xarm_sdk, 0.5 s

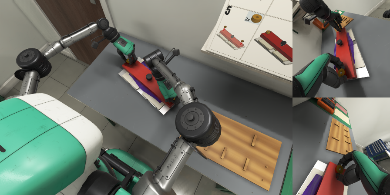R 531 -107 65, 0 0 -100, -37 -93 0, 20, tips 15 29 124, 24 65 126, 6 63 125, -10 43 56, -22 42 51. L 611 197 66, 1 0 -100, -4 100 0, 20, tips 15 -28 124, 24 -61 125, 7 -65 125, -10 -43 56, -22 -42 51. Base. Camera 205 -245 783, 33 31 -89, 52 -85 -10
right.set_servo_cartesian([530.9, -106.7, 64.8, -180.0, 0.0, -21.6])
right.set_gripper_position(179)
right.move_thumb(14.5, 28.6, 124.0)
right.move_index(23.8, 65.0, 125.5)
right.move_middle(5.8, 62.6, 124.7)
right.move_ring(-10.3, 43.2, 55.7)
right.move_little(-22.1, 42.2, 51.0)
left.set_servo_cartesian([610.6, 197.2, 66.0, -179.8, 0.6, -177.4])
left.set_gripper_position(175)
left.move_thumb(15.4, -28.5, 123.9)
left.move_index(23.9, -61.1, 124.6)
left.move_middle(6.6, -65.3, 125.3)
left.move_ring(-9.8, -42.8, 55.9)
left.move_little(-21.9, -41.6, 50.6)
base.move(0.0, 0.0, 0.0)

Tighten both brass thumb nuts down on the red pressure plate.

right.set_servo_cartesian([533.1, -109.1, 65.0, -180.0, 0.2, 2.9])
right.set_gripper_position(242)
right.move_thumb(14.9, 25.8, 124.5)
right.move_index(23.9, 69.2, 125.7)
right.move_middle(5.8, 67.1, 125.1)
right.move_ring(-10.6, 42.5, 55.9)
right.move_little(-21.7, 42.2, 51.1)
left.set_servo_cartesian([614.5, 197.0, 68.5, -179.9, 0.3, -152.2])
left.set_gripper_position(240)
left.move_thumb(15.7, -24.2, 124.4)
left.move_index(24.3, -65.3, 125.1)
left.move_middle(6.8, -68.4, 125.9)
left.move_ring(-9.9, -42.9, 55.7)
left.move_little(-21.6, -41.6, 50.5)
base.move(-0.2, 0.1, 0.0)
